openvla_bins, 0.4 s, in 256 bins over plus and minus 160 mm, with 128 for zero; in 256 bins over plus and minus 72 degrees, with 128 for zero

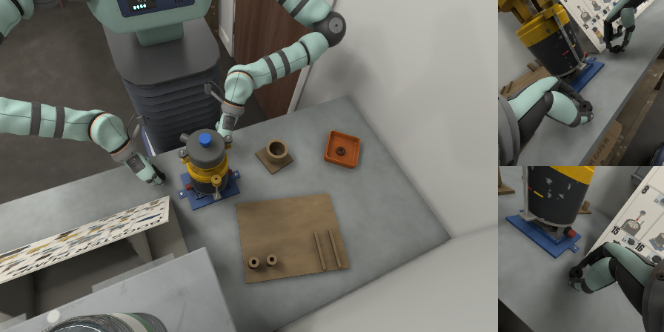R -253 31 793, 20 29 94, 51 79 -35, 9, tips 13 25 104, 14 55 105, 5 37 54. L -103 -67 855, -40 42 81, -4 -89 45, 8, tips 13 -25 104, 13 -56 105, 6 -37 54. Base. Camera 760, 8 -45 -89

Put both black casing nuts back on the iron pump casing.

128 125 122 128 128 128 0 128 128 128 128 128 128 128 129 127 128 125 122 128 128 128 0 128 128 128 128 128 128 128 127 127 128 128 128
